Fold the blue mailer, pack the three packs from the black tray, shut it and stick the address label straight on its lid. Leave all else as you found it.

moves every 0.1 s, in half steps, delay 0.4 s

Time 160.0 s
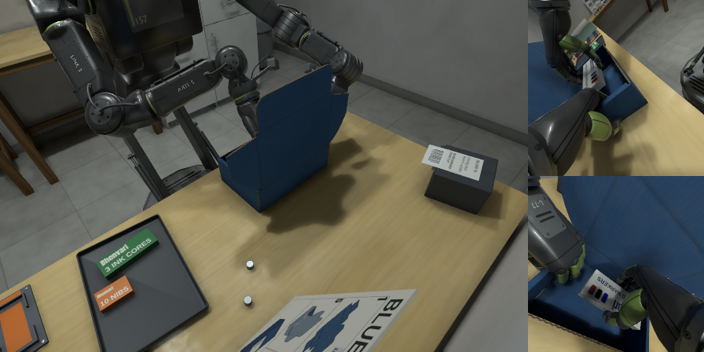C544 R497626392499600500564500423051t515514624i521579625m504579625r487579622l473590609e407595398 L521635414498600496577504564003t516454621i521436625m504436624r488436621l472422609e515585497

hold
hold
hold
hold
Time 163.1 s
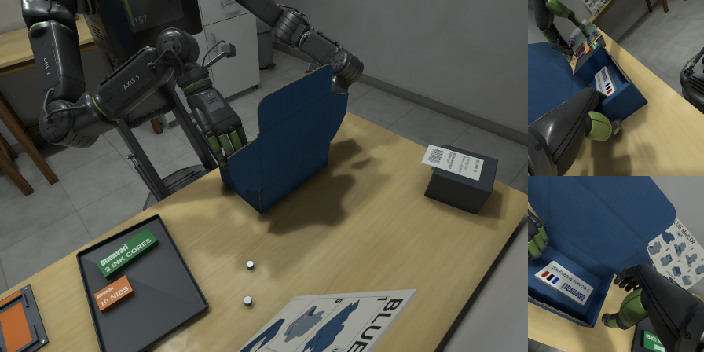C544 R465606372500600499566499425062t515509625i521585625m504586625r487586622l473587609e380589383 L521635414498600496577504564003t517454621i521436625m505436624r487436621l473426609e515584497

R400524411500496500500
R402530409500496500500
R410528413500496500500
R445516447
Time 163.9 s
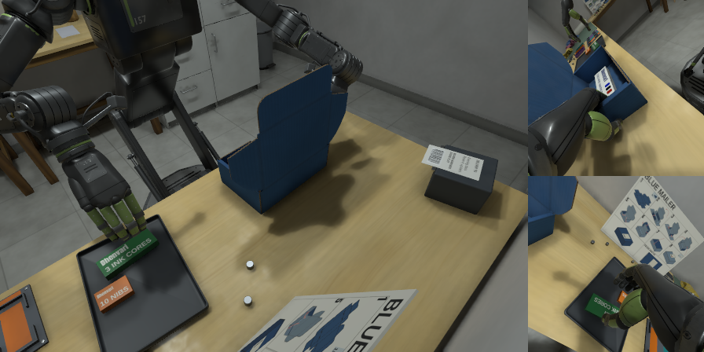C544 R425614336500600500571500430062t515509625i521585625m504586625r487586622l473587609e339578384 L520635414498600496577504564003t517454621i521436625m505436624r487437621l473426609e515585497

R500532508
R499562510
R499566510500498500500 Lt504472483m500508497r500505498l500501500
R500556506
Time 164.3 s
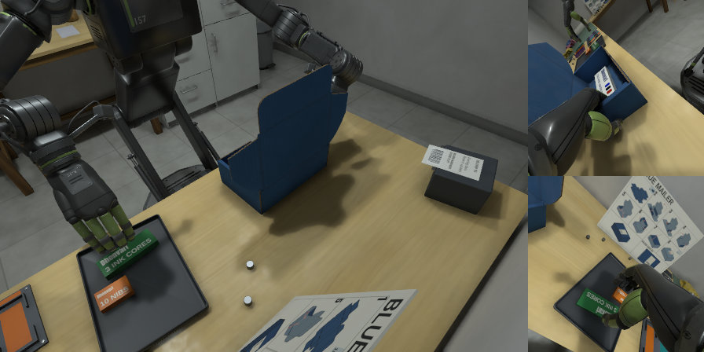C544 R425614336500600500571500429062t515509625i521585625m504586625r487586622l473587609e338578384 L521635414498600496577504564003t517454621i521436625m505436624r487437621l473426609e515585497

R500546504
R500540502 Ll500502500
R500522502
hold
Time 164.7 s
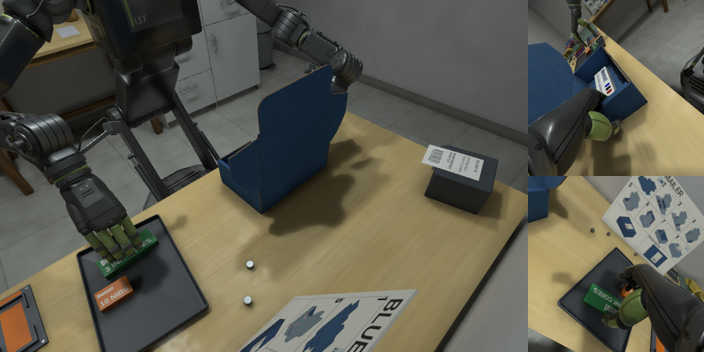C544 R424627337500600500572500430062t515509625i521585625m504586625r487586622l473587609e338582387 L520635414498600496577504564003t517454621i521436625m504436624r487437621l473426609e515585497

Lr501504499l500502500
hold
hold
Ll500503499
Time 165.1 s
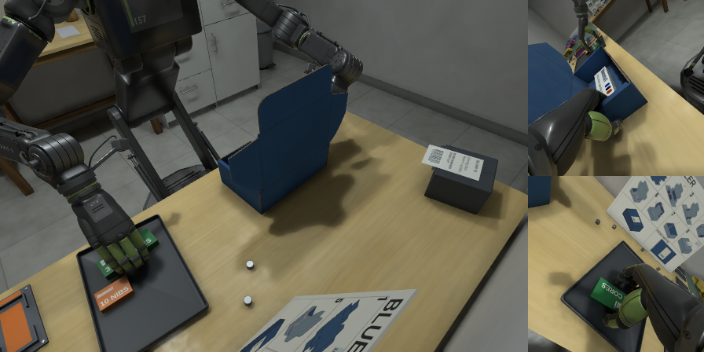C544 R424633337500600500572500430062t515509625i521585625m504586625r487586622l473587609e338584388 L520635414498600496577504564003t517454621i521436625m504436624r487437621l472429609e515585497

hold
R502496504
Lt503472483l500502500
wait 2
R498498502t500504500i500495500m500495500r500495500l500495500
Lr500505498l500502500
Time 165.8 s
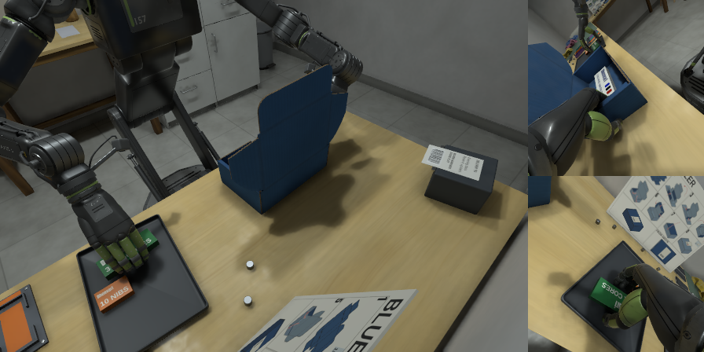C544 R425633338500600500571500430062t515509625i521585625m504586625r487586622l473587609e339584388 L520635414498600496577504564003t517454621i521436625m504436624r488437621l472434609e515585497

Ri500495500m500495500r500495500l500495500
R498498502t500504500i500495500m500495500r500495500l500495500
Rt500504500i500495500m500495500r500495500l500495500
Rt500504500i500495500m500495500r500495500l500495500 Ll501501500
Rt500504500i500495500m500495500r500495500l500495500
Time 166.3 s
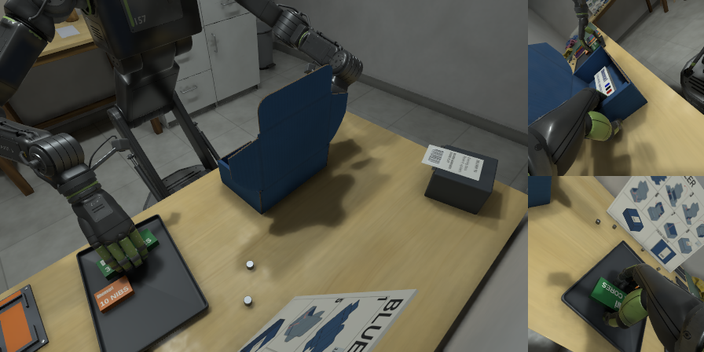C544 R424633338500600500571500430054t515512625i521581625m504581625r487581622l473582609e338584388 L520635414498600496577504564003t517454621i521436625m504436624r487437621l472435609e515585497

Rt500504500i500495500m500495500r500495500l500495500
Rt500501500i500495500m500495500r500495500l500495500
Rt500503500i500499500m500499500r500495500l500496500
Rt500510498i500498499m500499499r500499500
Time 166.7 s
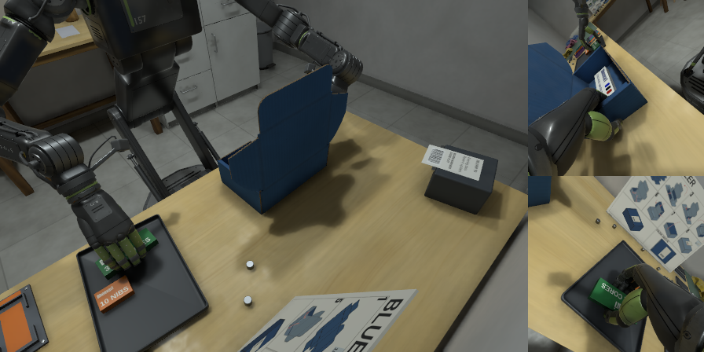C544 R424633337500600500571500430044t515516625i521575625m504575625r488575622l473576609e338584388 L520635414498600496577504564003t517454621i521436625m504436624r487437621l473436609e515585497

Rt500516497i500496499m500499499r500499500
Rt500517497i500494499m500497499r500498499
Ri500491499m500495499l500499500
hold
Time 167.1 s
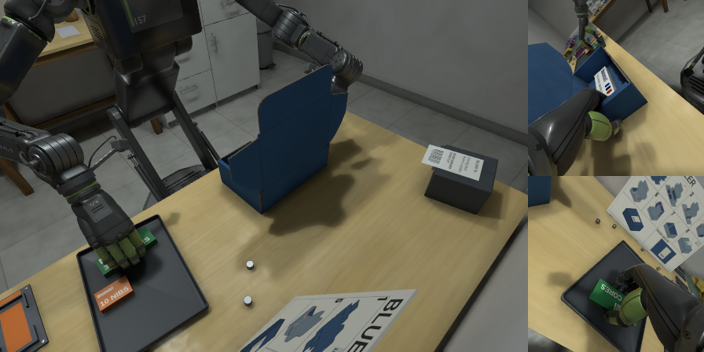C544 R424633337500600500571500430042t516516625i521573625m504573626r487572622l473571609e338584388 L520635414498600496577504564003t517454621i521436625m504436624r487437621l473436609e515585497

hold
R500458502l500499500
R504420502500502500500
R517408515
R534420534
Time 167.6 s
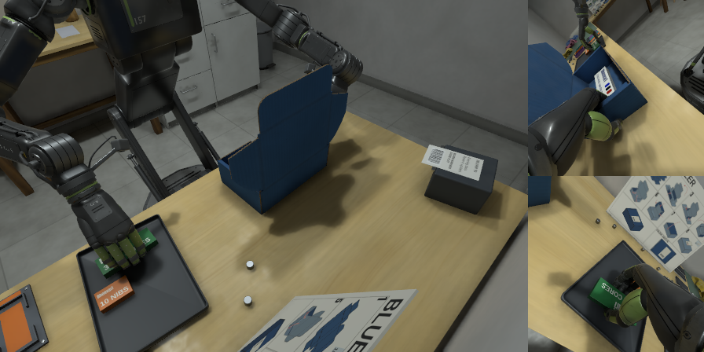C544 R424633337500600500571500430040t516518624i521573625m504573625r487572622l473570609e338584388 L520635414498600496577504564003t517454621i521436625m504436624r487437621l473436609e515585497

R561434557
R584448578500502500500
R598458589
R602466587500502500500
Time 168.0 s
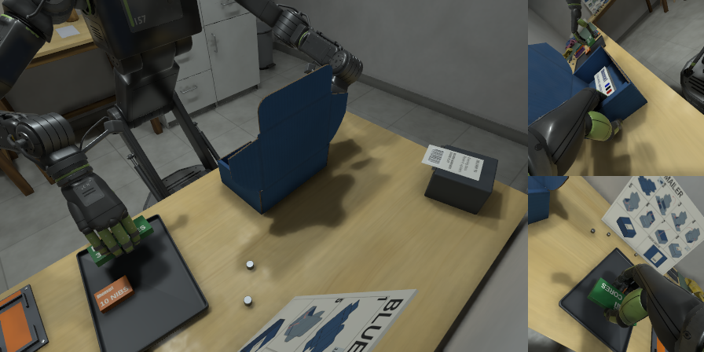C544 R427619339500600500571500429040t516518624i521573626m504573625r487572622l473569609e340581385 L520635414498600496577504564003t517454621i521436625m504436624r487437621l473436609e515585497

R606474585500502500500
R608482582500502500500
R610488580500502500500e624508510
R612492580500502500500t498515497e623502518
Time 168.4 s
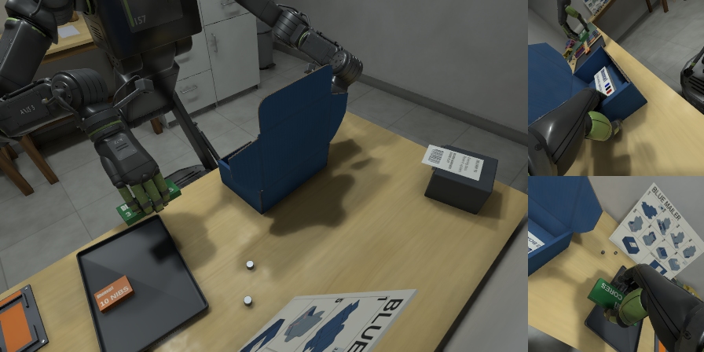C544 R448608358500600500570500428040t516518624i521573626m504573625r487572622l473569609e359587382 L521635414498600496577504564003t517454621i521436625m504436624r487437621l473436609e515585497

R612496578500502500500e623500528
R610500576500502500500e616496538
R603510569e602494543
R591526561e582498546
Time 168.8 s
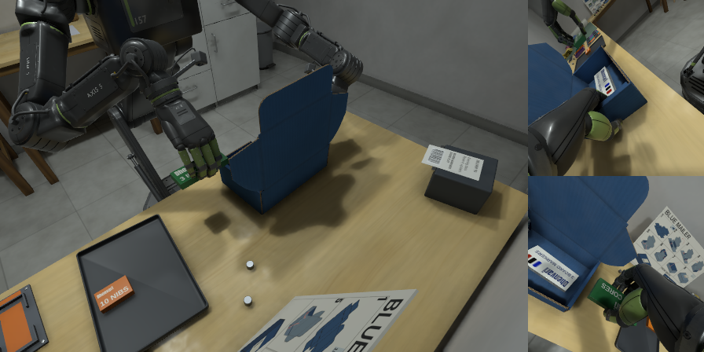C544 R472605375500600500568500427040t516518624i521573626m504573625r487572622l473569609e386589384 L521635414498600496577504564003t517454621i521436625m504436624r487437621l473436609e515584497

R562556537e544512538
R531576514e511522527
R508574500
R500558498
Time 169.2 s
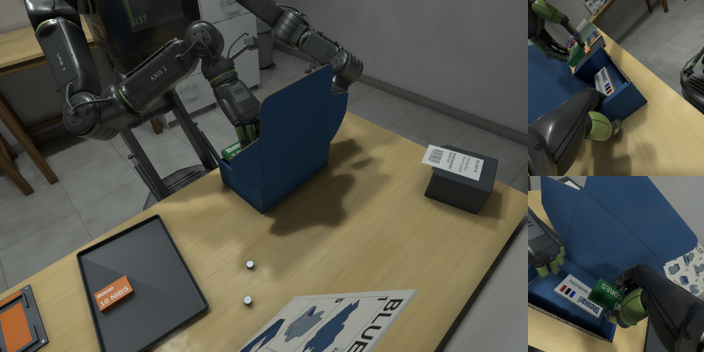C544 R492607388499600500568500426040t515518624i521573625m504573625r487573622l473569609e408588393 L521635414498600496577504564003t517454621i521436625m504436624r487437621l473436609e515585497

R498546498
R498538500
R498522500500502500500
R498504500
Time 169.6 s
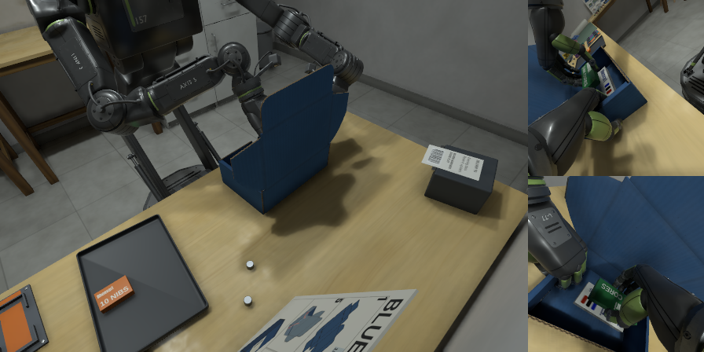C544 R500622392500600500568500426040t515518624i521573625m504573625r487573622l473569609e409593398 L521635414498600496577504564003t517454621i521436625m504436624r487437621l473436609e515585497

hold
hold
hold
R496498500t501515498
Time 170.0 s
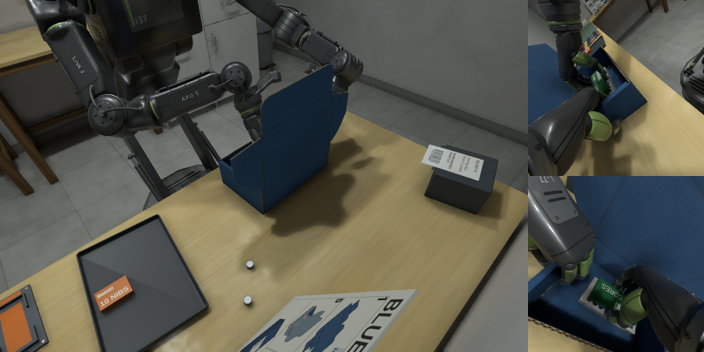C544 R500628392500600500567500426040t515518624i521573625m504573625r487573622l473569609e408595399 L521635414498600496577504564003t517454621i521436625m504436624r487437621l473436609e515585497

R494498498
hold
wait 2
R498498504t500508499i500496499m500498499r500499500
R496498504498498500500t499500500i500499500m500499500r500500501
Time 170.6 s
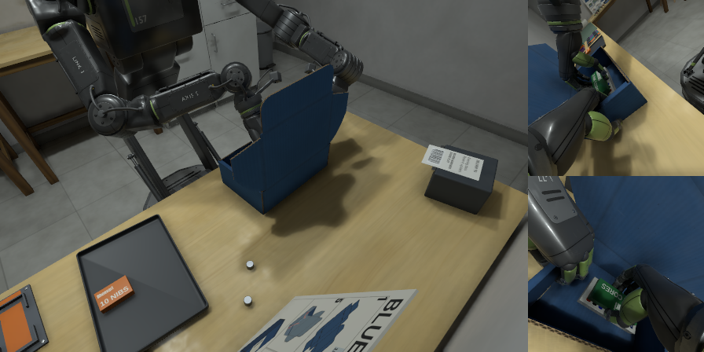C544 R499628391500600500567500426040t515518625i521573625m504573625r487573622l473569609e408595399 L521635414498600496577504564003t517454621i521436625m504436624r487437621l473436609e515585497

R496496504t500498500i500502500m500502500r500502500l500502500
Rt500496500i500504500m500504500r500504500l500505500
Rt500493500i500510500m500510500r500510499l500515500
Rm500508500r500508500
Rt500497500i500505500m500505500
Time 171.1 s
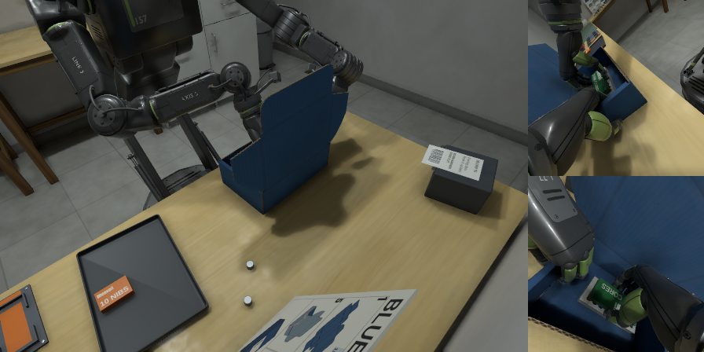C544 R499628392500600499568500426043t515516625i521573626m504573625r487573622l473570609e407595399 L521635414498600496577504564003t517454621i521436625m504436624r487437621l473436609e515585497

Rt500501500
R498490500t500501500r500501500l500501500 Lt502472483l500501500
R496452502502500498500
R490412501
